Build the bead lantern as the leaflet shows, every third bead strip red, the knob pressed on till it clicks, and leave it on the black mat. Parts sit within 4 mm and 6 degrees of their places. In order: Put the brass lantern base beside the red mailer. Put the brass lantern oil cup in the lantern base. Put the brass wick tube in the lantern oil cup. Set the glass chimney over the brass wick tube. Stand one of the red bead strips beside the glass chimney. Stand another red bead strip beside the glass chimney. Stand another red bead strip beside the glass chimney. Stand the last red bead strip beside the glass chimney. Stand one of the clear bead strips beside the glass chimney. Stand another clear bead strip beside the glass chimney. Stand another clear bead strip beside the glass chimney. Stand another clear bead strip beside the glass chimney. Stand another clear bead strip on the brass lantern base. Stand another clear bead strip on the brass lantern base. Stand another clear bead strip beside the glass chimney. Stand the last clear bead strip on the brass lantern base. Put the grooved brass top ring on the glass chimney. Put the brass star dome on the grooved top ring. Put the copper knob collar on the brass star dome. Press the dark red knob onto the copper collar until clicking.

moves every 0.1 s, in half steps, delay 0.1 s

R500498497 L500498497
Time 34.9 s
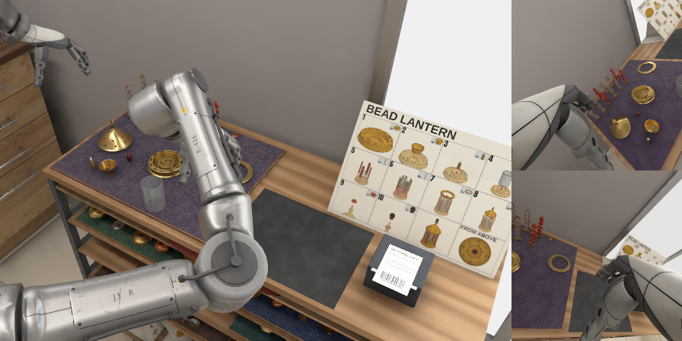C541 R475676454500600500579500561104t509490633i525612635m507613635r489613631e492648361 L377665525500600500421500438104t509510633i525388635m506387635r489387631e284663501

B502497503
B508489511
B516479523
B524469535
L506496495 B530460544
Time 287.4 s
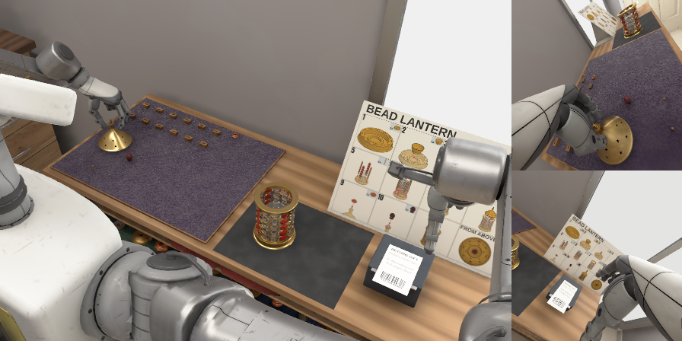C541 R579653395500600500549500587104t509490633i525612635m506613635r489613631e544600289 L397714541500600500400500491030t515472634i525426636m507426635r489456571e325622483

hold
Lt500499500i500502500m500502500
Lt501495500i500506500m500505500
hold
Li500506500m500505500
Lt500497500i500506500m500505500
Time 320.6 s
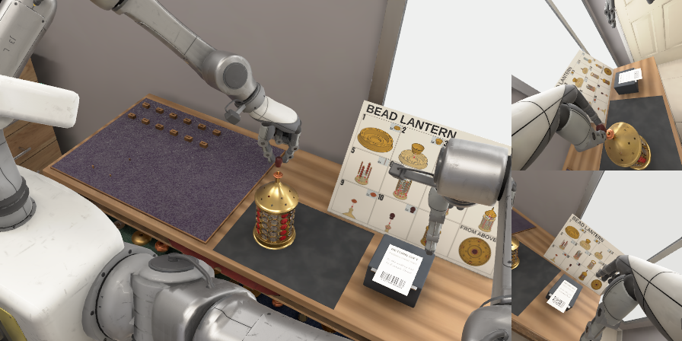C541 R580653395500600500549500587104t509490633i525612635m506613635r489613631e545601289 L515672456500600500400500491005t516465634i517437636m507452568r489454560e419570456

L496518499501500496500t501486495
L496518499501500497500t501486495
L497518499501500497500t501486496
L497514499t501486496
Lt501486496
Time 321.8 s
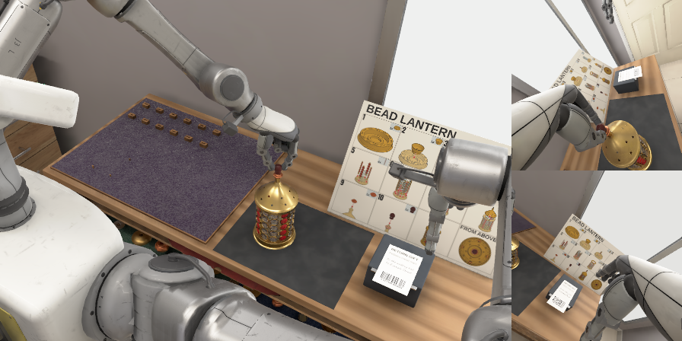C541 R580653395500600500549500587104t509490633i525612635m506613635r489613631e545601289 L515677456503600501400503491004t516465634i517438635m507452568r489454561e420573459

L496510499t504464483m500500499
L496512499t504464483i507535481
L496516499t504465483
L496520499t504465483
L496520499t504465483
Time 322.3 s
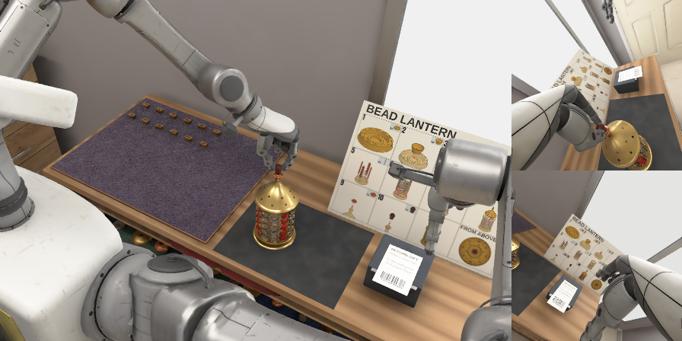C541 R580653394500600500549500587104t509490633i525612635m506613635r489613631e545601289 L515677456504600501401504491003t516464634i517437635m507452568r489453561e420574459

Lt504465484
Lt504465484
Lt504465484
Lt504465484
L496514499t503470488i505530485r500500499
L496506499t503475491i505526489
L496500499t502478492i504523490
L497494499t502480493i503520492
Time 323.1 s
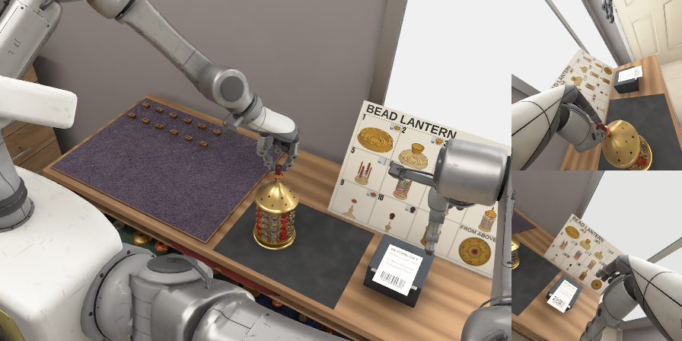C541 R580653394500600500549500587104t509490633i525612635m506613635r489613631e545601290 L515677456503600501401504491004t516464634i518438635m507452568r489453560e420574459

L497492497t502481494i504518493
Lt501483495i503517494
Lt502483495i503516494
Lt501484495
Lt502484495i502515494
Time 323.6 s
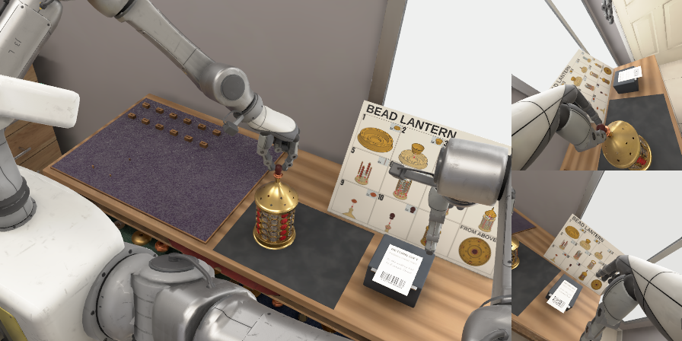C541 R580653395500600500549500587104t509490633i525612635m506613635r489613631e544601289 L515677456503600501400503491004t516465634i518438636m507452568r489453560e420573458

Lt501485495
Lt501485496i501514495
Lt502485496
Lt502485495
Lt502485495
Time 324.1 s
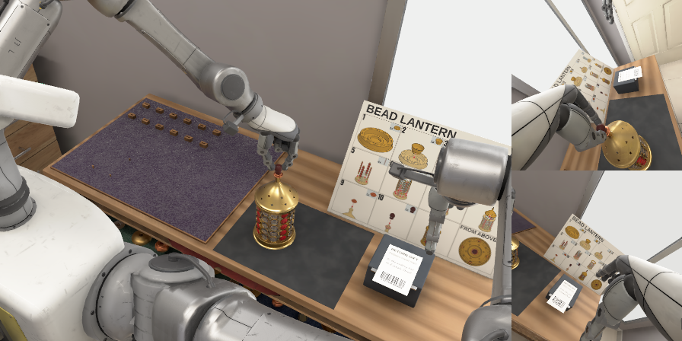C541 R580653395500600500549500587104t509490633i525612635m506613635r489613631e544601289 L515676456503600501400503491005t516465634i517437635m507452568r489453560e420573458

Lt502485495
Lt502485496
L496504499t502485496
Lt501485496
L497502499t501485495
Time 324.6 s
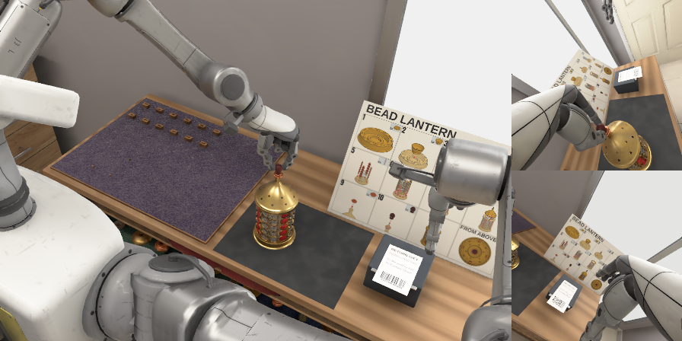C541 R580653395500600500549500587104t509490633i525612635m506613635r489613631e544601289 L515677456503600501400503491005t516465634i517437636m507452568r489453560e420573458

Lt501485495
Lt501485495
Lt501486496i502513495
Lt501493498i501507498
Lt500501500i500500501
Li500499500
hold
Lt500501500i500500499
Lt500501500i500499500
Lt499505500i499494500m500500501r500501501
Lt499509499i499489499m500501505r500502505
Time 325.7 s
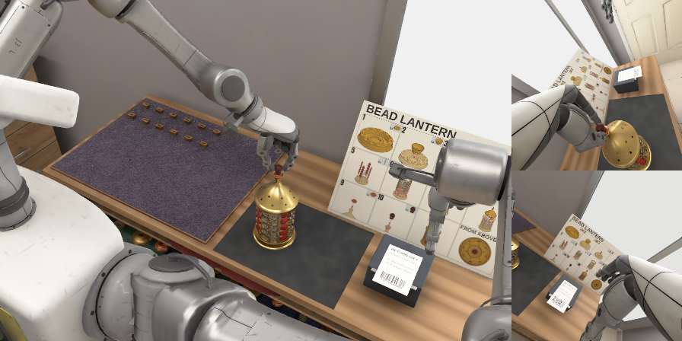C541 R580653395500600500549500587104t509490633i525612635m506613635r489613631e545601289 L515677456503600501400503491008t516468634i517435636m507452568r489453560e420573458

Lt499507500i499491500
Lt500502500i500495500m499501508r500501506
Lm499500505r500501506
Li500501500m499499504r500501505
L496490501m500500502r500501504
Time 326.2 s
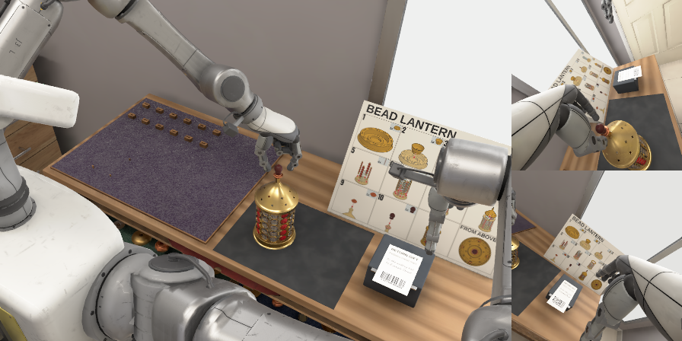C541 R580653395500600500549500587104t509490633i525612635m506613635r489613631e545601289 L515677456503600501400503491019t515474634i516424636m507453576r489455567e420573458

L496476499m500500502
L497468499m500500502
L497468499m500500502
L497474499m500500502
L497480499
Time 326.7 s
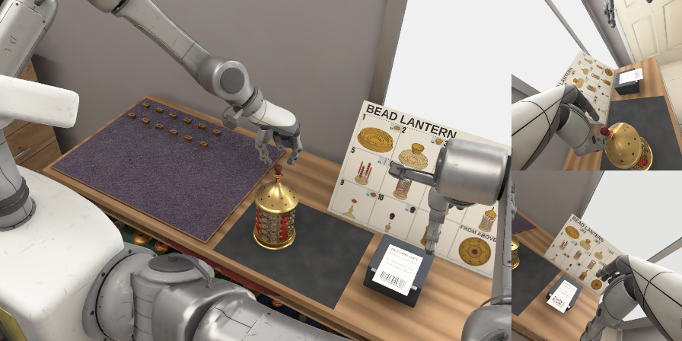C541 R580653394500600500549500587104t509490633i525612635m506613635r489613631e544601289 L515672456503600501400503491018t515474634i516425636m507453579r489456571e418570457

hold
hold
L496498501
hold
hold
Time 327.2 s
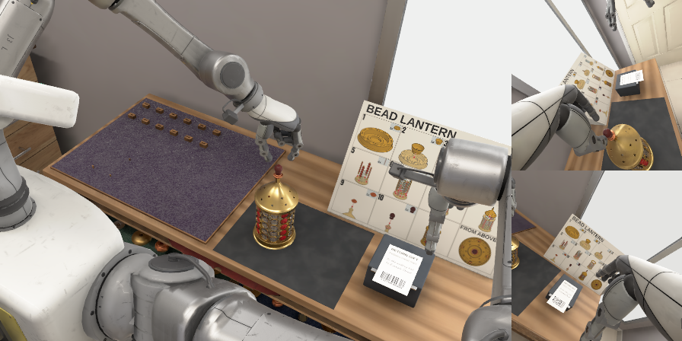C541 R580653395500600500549500587104t509490633i525612635m506613635r489613631e545601289 L515670456503600501400503491018t515474634i516425636m507453580r489456571e417569456

L496494499
L494478500t499503500i500497500
L484462503t499507500i500493500
L454456513t499508500i500492500e454478507
L422460526501500502500e429476521
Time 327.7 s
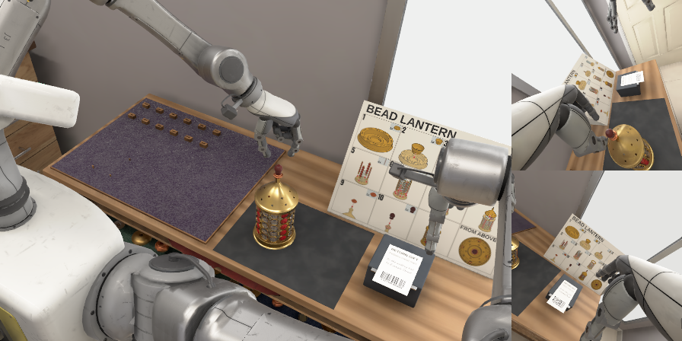C541 R580653395500600500549500587104t509490633i525612635m506613635r489613631e545601289 L514666457503600501400503491022t514476634i516422636m507453580r489456571e415567455

L401472537499500503500e415480528
L392482542e408486528
L391490540499500503500e406494527
L393490539499500504500
L392490538
